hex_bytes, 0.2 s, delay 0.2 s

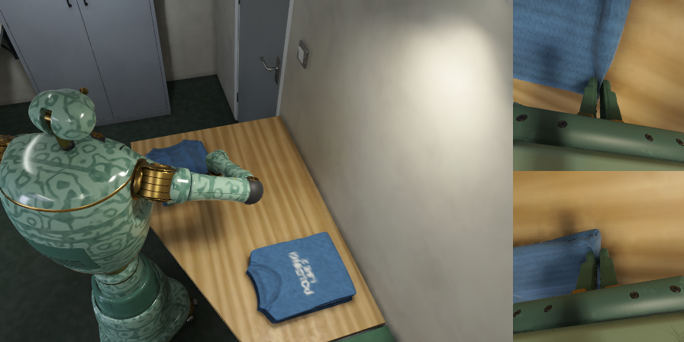R -110 1351 1027, -7 99 15, 40 17 -90, 7. L -295 1351 935, -8 99 15, 41 16 -89, 7. Base. Camera 1381, 4 77 64, 100 -5 0

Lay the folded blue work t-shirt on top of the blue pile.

7FB7C86E479C7F97FBF698037B86DB7AB7EB80CF35800800800
